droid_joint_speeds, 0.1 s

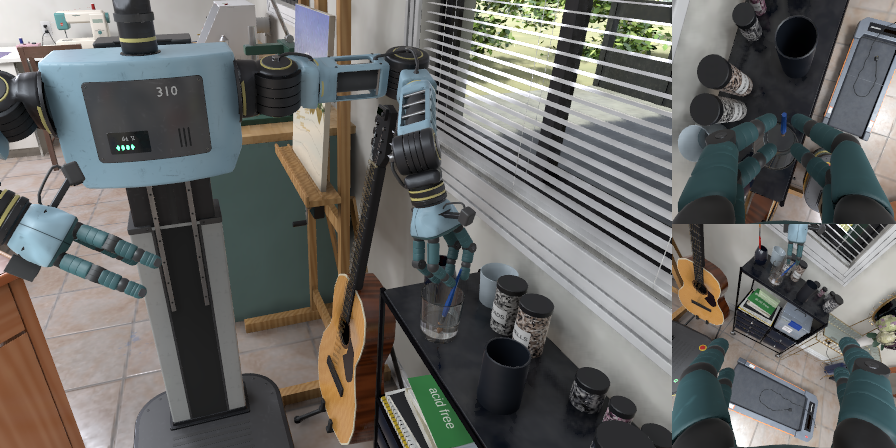R joints 48 35 -35 108 92 -80 23, 465 -30 1109, 3 78 -62, 85 31 43, 112, tips 19 -66 131, 19 66 131, -19 66 131, -19 -66 131. L joints 76 99 -88 123 -115 68 -44, 408 458 970, 31 20 -93, 29 -95 -11, 14, tips 19 15 131, 19 -15 131, -19 -16 131, -19 15 131. Torso joints 746. Camera 1036 68 1455, -84 25 -47, 29 96 -1

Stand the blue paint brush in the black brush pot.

[0.00, 0.00, 0.00, 0.00, 0.00, 0.00, 0.00, 0.00, 0.000, 0.000, 0.000, 0.000, 0.000, 0.000, 0.000, 0.000, 0.000, 0.000, 0.000, 0.000, 0.00, 0.00, 0.00, 0.00, 0.00, 0.00, 0.00, 0.95, 0.000, -0.023, 0.000, 0.000, 0.017, 0.000, 0.000, 0.025, 0.000, 0.000, -0.019, 0.000, 0.000]
